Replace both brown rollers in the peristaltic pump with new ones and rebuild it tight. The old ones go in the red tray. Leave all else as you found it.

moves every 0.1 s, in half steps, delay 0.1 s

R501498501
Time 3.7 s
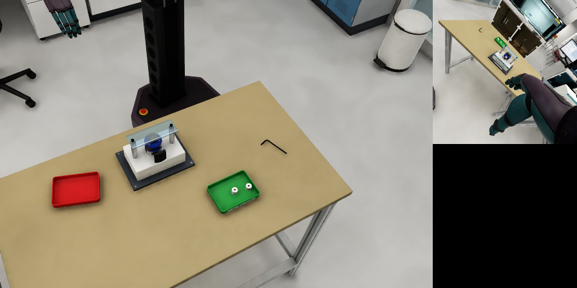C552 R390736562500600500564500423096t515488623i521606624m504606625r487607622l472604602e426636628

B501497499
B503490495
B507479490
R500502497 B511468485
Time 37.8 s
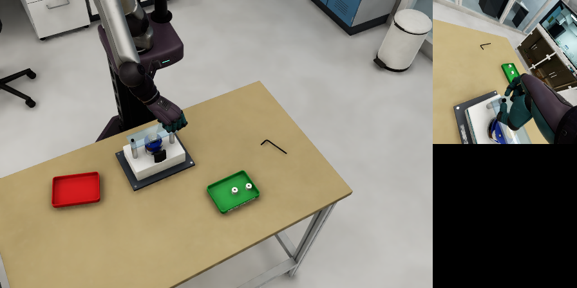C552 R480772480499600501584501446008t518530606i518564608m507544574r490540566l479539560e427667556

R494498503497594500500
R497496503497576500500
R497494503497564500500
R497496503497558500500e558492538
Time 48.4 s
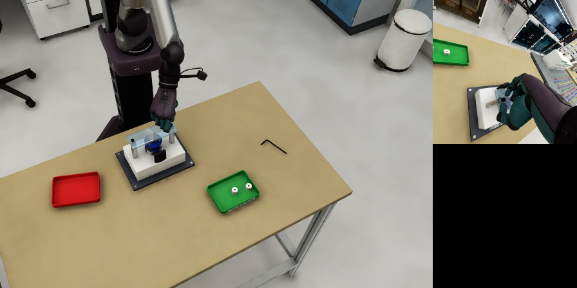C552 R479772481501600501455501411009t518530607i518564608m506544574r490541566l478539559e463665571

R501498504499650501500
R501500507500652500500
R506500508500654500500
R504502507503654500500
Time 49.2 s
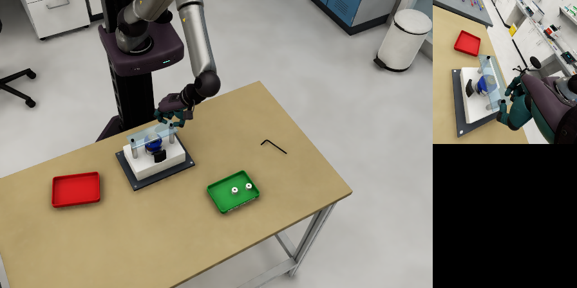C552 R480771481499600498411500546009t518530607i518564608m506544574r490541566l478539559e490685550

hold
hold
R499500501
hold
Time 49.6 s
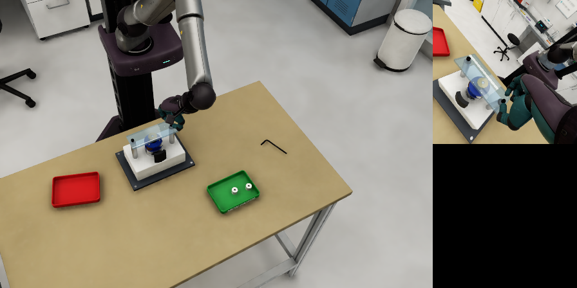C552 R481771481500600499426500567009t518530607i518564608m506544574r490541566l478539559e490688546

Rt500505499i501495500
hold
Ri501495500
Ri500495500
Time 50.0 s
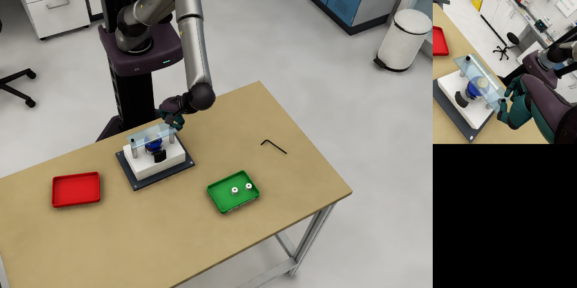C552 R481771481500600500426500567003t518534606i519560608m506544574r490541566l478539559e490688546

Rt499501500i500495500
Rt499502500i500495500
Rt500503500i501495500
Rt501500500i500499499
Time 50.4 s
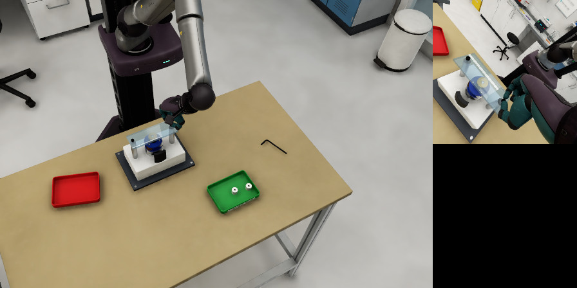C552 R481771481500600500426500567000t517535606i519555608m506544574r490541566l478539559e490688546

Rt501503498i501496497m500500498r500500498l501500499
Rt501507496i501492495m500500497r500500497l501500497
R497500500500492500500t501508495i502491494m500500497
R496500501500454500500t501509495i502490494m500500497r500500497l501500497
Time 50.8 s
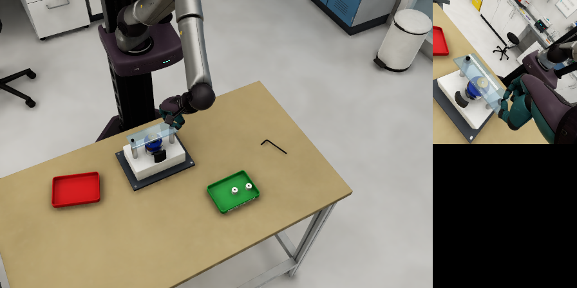C552 R481771482500600500425500567000t518536606i519555608m507544572r490541563l479539557e490688546

R494500500500408500500m500500497r500500497
R494498500500372500500m500500497l500500498e471440578
R494498500500354500500t500509496m500500497r500501497l500500498
R493498499500348500500
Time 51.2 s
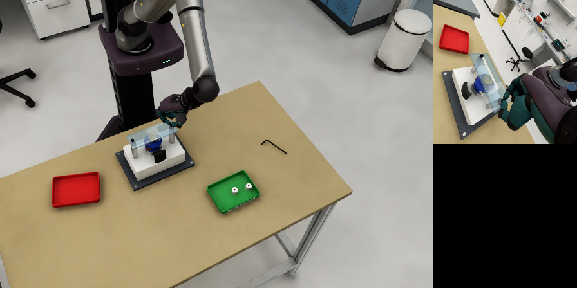C552 R480771482501600500403501524000t518536606i519555608m507544568r490541561l479540554e486680557

R496498499499348501500m500500497r500501497l500501498
R496500499499348501500
R496500499499348501500m500500497r500501498l500501498
R497500500500348500500
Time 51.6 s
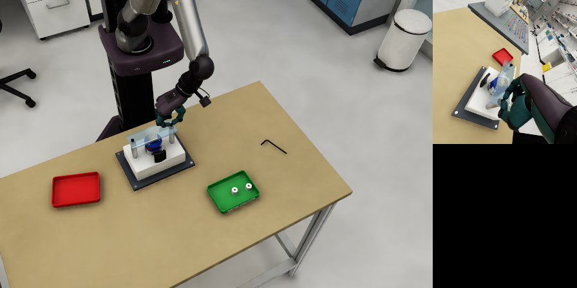C552 R480771481500600500424501435000t518535606i519554608m507544564r490542557l478541552e472669569

R497500500500352500500
R499500501497378500500m500501499r500501499l500501500
R497500503497406500500
R497500503497428500500
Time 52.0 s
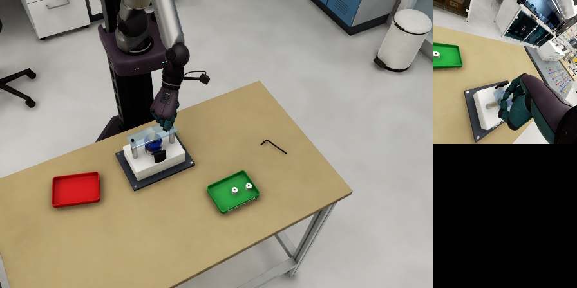C552 R480771480500600501481501402000t518536606i519555608m507545563r490543556l478541551e457664572

R497500503500440500500
R496500501500444500500
R496500501500446500500
R496500501499446499500
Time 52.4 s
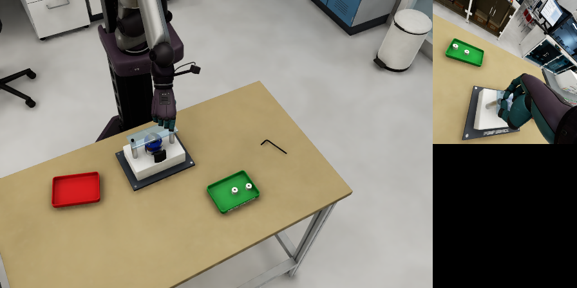C552 R480771480499600501517501401000t518536606i519555608m507545563r490543556l478542551e449663571

R496500501499446499500e452502478
R496500501500448497500
R497500503501448499500
R497500503501444499500
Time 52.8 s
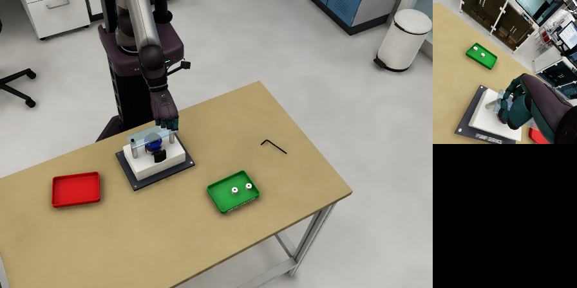C552 R480771480499600500545500411000t518536606i519555608m507545563r490543556l478542551e442663567

R499500501501426499500
R499500501503408497500
R500500503501388496500
R500500503501370496500
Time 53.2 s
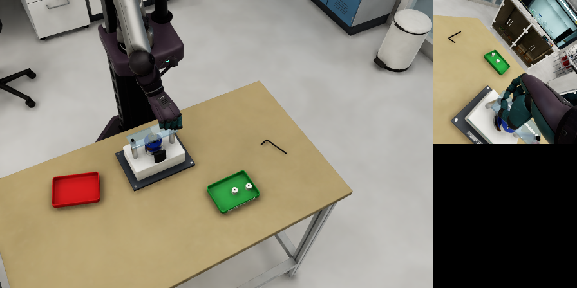C552 R480771480497600500578502437000t518537606i519556608m507545563r490543556l478542551e432666559

R500500503501358496500
R500500503503350497500e453568377
R499500504503348497500
R499500504504348499500
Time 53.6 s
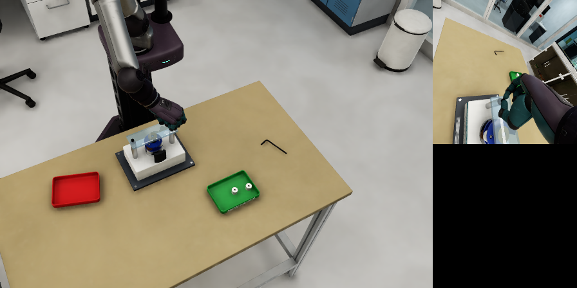C552 R481771480498600499599502510000t518537606i519555608m507545563r490543556l478542551e424675541

R497500506504348499500
R497500506503348500500
R496500507504348501500
R494500506503348503500
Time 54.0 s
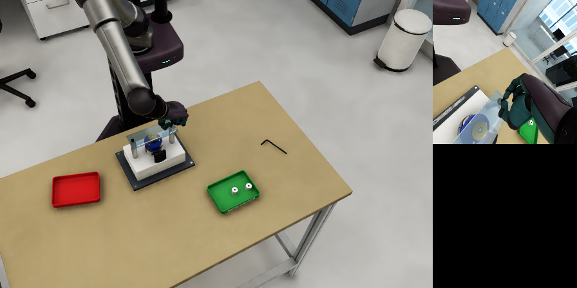C552 R482771481500600498549502587000t517536606i519555608m507545563r490543556l478542551e427687524

R496500504503370503500t500505498i501494497
R494500503504414501500t500501500i500499500
Rt500498500i500502500
R496500501t500496500i499504500
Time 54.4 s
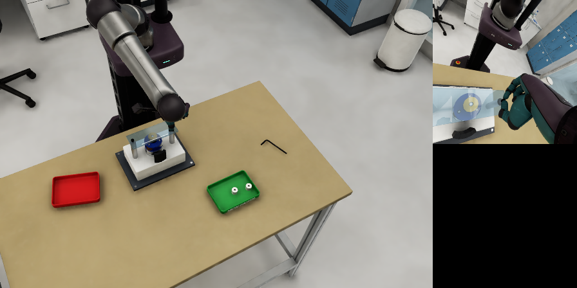C552 R481771481500600499496501600000t517536606i519555608m507545563r490543556l478542551e434692519

R497498500501496501500t500492500i499509500m500499502r500499502l500499501
R499498501t500496500m500499506r500497503l501498503
Rr500498506l501497504
Ri500501499m500500506r500500504l501499505
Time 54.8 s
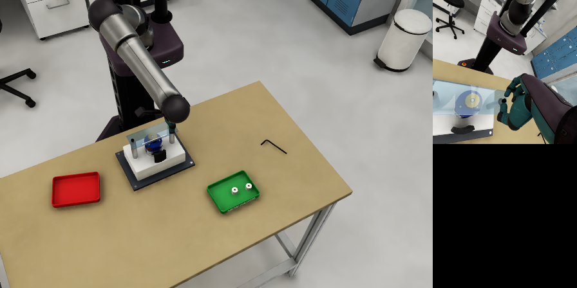C552 R481771481500600500492500600009t517530606i518564608m507544567r490541559l478540553e434693518

R499498501500522500500m500500506r500500503
R499498501500566500500i500499500r500500502l500500502
R499498499500608500500r500500502l500500502
R499498499499636499500r500500502
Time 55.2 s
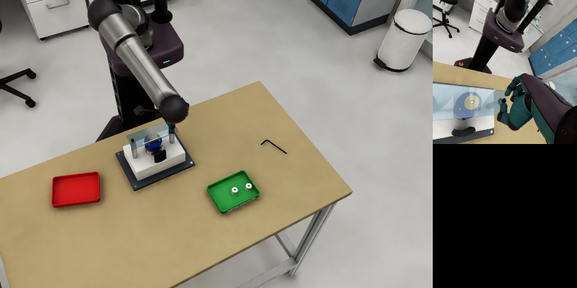C552 R481771481499600500511500599008t517531606i518564608m507544573r490541563l479539557e431691520

R497498497500648497500r500500502l500500502
R497498497500652497500
R496498499501654499500
R496498499501654499500
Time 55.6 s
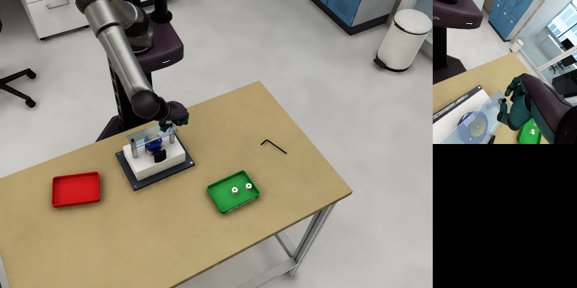C552 R481771480499600500579501562008t517531606i518563608m507544574r490541565l478539560e423681532

R493498499499656499500r500499501
R493498499499656499500
R492498500499648499500
R493498501499636499500
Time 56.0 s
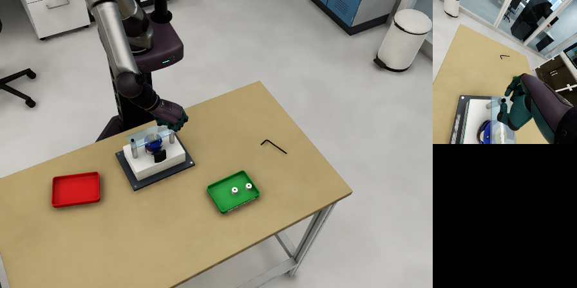C552 R481771480499600501598501481008t517530606i518563608m507544574r490540566l478539560e427669551

R492500503497622500500
R494498503497604500500
R496498504497584500500
R497496503497568500500
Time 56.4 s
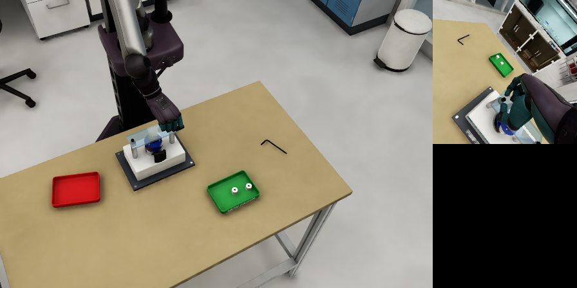C552 R480772480499600501565502424008t517530606i518563608m507544574r490540566l478539560e437664564

R499496504497560500500
R500496503499556499500
R500496503499554499500
R499498501499554499500e547500524
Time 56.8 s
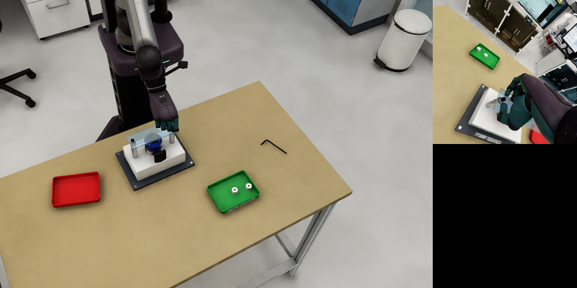C552 R480771480500600501536501407008t517530606i518563608m507544574r490540566l478539560e446663569

R499498501499556499500
R499496501500558500500
R499496501499558501500
R497496500499558501500
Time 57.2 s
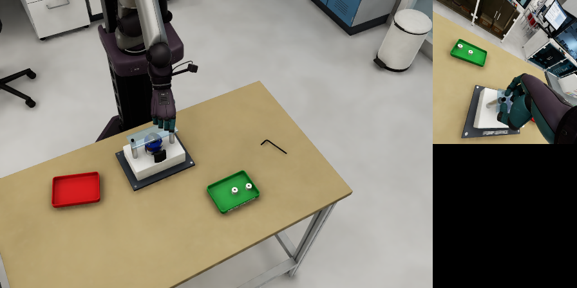C552 R480771481500600501507501400008t517530606i518563608m507544574r490540566l478539560e453663572

R497498500499572501500
R499498501500598500500
R500498503499622501500
R501498504499638501500
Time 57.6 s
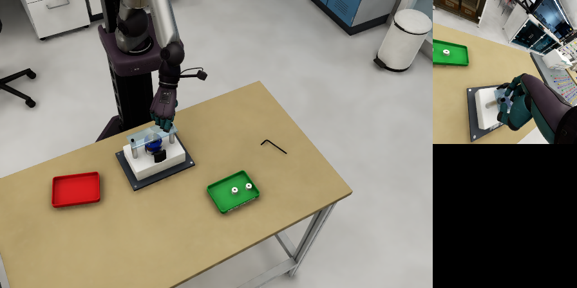C552 R479771481501600501455501410008t517530606i518563608m507544574r490540566l478539560e464665572

R500498506499648501500
R501500507499652501500
R504502507500652500500
R506502506501652499500
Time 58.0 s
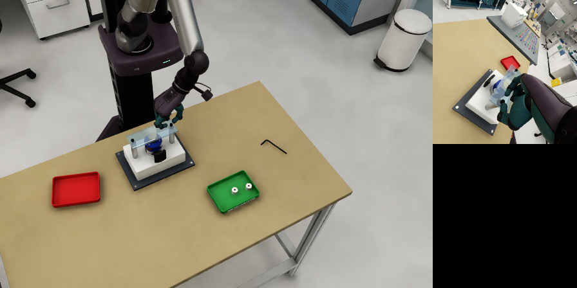C552 R479771481500600499407500462008t517530606i518563608m507544574r490540566l478539560e482674565

R504502504503652497500
R504502504503652497500
R503502503503632497500
R504502501504586499500
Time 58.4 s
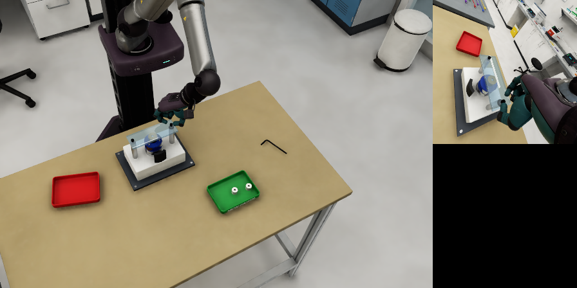C552 R480771481499600498410500544008t517530606i518563608m507544574r490540566l478539560e491686551

R501502501503544497500
R499502501503516497500
hold
R497500500
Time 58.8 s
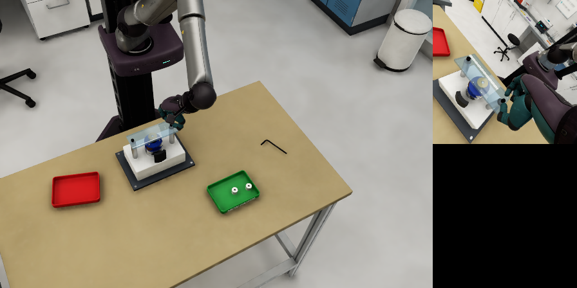C552 R481771481499600499426500567008t517530606i518563608m507544574r490540566l478539560e492688547

hold
Rt500504500i500495500
Rt500505500
Ri501495500
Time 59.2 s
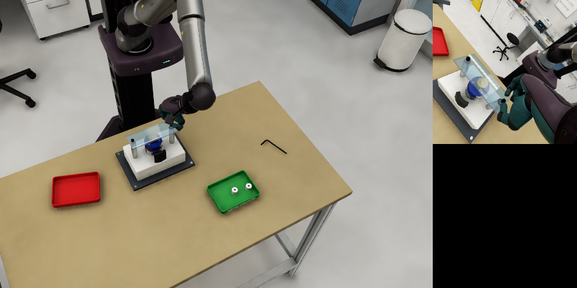C552 R481771481500600500426500567005t517532606i518561608m507544574r490540566l478539560e491689547

Ri501495500
Rt500501500i500495500
Rt500502500i500495499
Rt500499500i500499499
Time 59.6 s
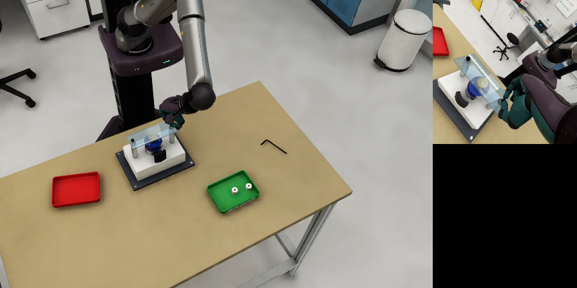C552 R481771481500600500426500567000t517536606i519555609m507544574r490540566l478539560e491689547

Rt501502498i501496497m499500499r500501498l501500499
R499500501500496500500m500500497r500500497l501500497
R496500501500458500500t501504498i501494497r500500497
R496498501500412500500m500500497r500500497l500500497
R493498501500374500500t500505498i501493497m500500497r500500497
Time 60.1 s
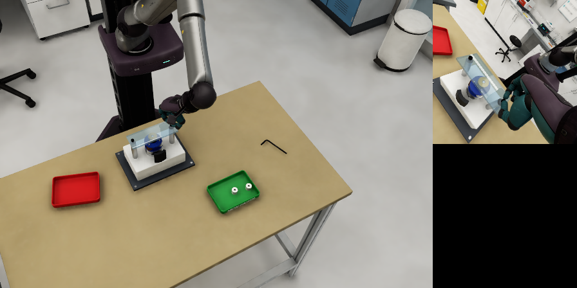C552 R481771481500600500415500552000t518535606i519555608m507544570r490540563l479539557e491686550

R494498500500356500500t500506498m500500497l500501498
R494498500500348500500t500507497i501492496m500500497r500501498l500501498
R494500500500346500500t500508496m500500497r500501498
R496500499499346501500t500509496i502491495r500501498l500501498
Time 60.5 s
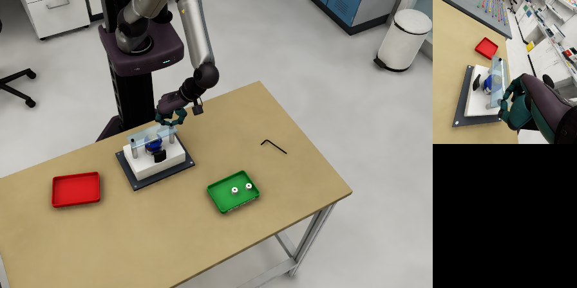C552 R480771481501600500403501475000t518535606i519554608m507544566r491541560l479540554e483675564

R497500500499346501500t500510495i502491494m500501498r499501498
R497500500499346501500
R497500500500350500500i502490494m500501498r500501498l500501498
R499500501499372501500
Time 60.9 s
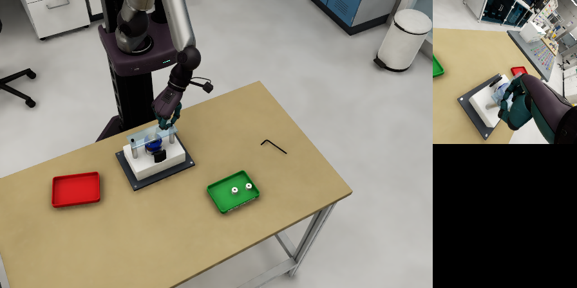C552 R480771480501600501455501411000t518535606i519554608m507545564r490542558l478541552e465666572

R497500503497402500500
R497500503497426500500m500500499r499501499
R496502504499438499500
R496502504500442500500
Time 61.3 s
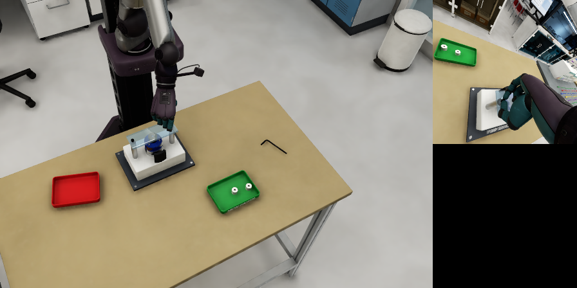C552 R480771480500600501503501400000t518536606i519555609m507545563r490543556l478542551e454663572

R496502504500444500500
R494502503499444501500
R494502503499444501500e452500478
R494502503499446499500
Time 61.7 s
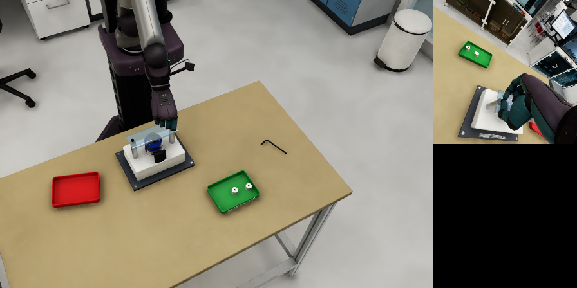C552 R480771480499600501537501407000t518536606i519555609m507545563r489543556l478542551e446663569

R497502503499446499500
R497502503501444499500
R497502503501428499500
R497502503501408499500
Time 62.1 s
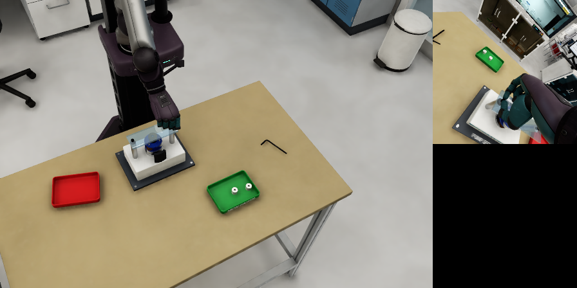C552 R480771480498600501562501421000t518536606i519555609m507545563r489543556l478542551e438664564

R499502501500388497500
R500500503500370497500e436540405
R500500503501358496500
R499500504501350496500
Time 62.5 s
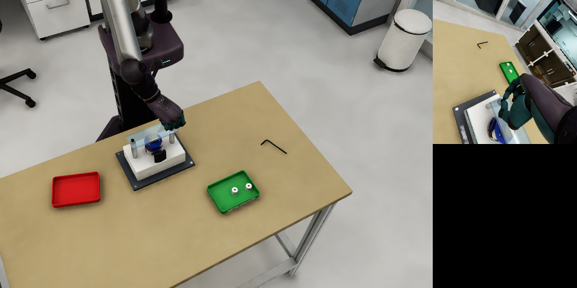C552 R481771480498600500597502476000t517536606i519555609m507545563r489543556l478542551e428669551

R499502504500348497500
R496502504501348499500
R496502504501348499500
R496502504501348501500
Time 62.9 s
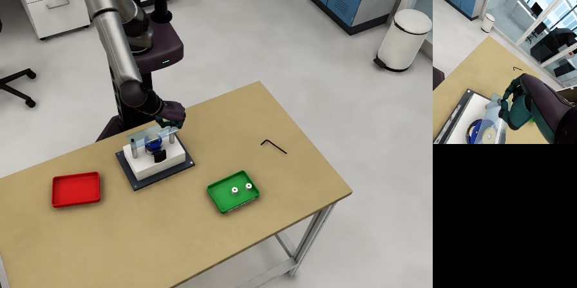C552 R481771480500600499582501557000t517536606i519554609m507545563r489543556l478542551e425680532

R496502504501348501500
R496502504501348501500
R496502504503364503500
R496502501503408503500
